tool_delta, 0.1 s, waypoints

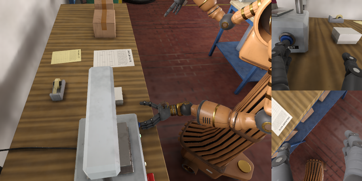R 279 542 1235, -40 91 10, 57 16 81, 126, tips 0 -75 145, 23 74 147, 0 74 147, -23 74 147. L 73 766 495, -97 24 -2, -2 0 100, 126, tips 0 73 145, 23 -71 147, 0 -72 146, -23 -72 146. Camera 807, 3 76 65, 100 -4 0

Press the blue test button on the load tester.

R501499501500500500500 L499500494497499501500t500502500i500496499m500498500r500498500
